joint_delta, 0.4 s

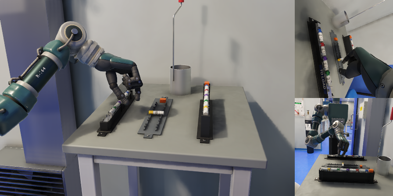R joints 30 14 -43 115 -2 -87 7, 546 0 940, 34 -31 -89, 83 54 14, 9, tips 15 30 125, 15 64 125, 7 44 74, -10 40 66, -21 39 60. Torso joints 724. Base. Camera 626 -780 1214, -4 94 -33, 100 4 -3

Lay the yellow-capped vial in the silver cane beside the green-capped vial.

R529561525465688629365499t500500499i500500500m499499500r500500500l500500500 B500500500
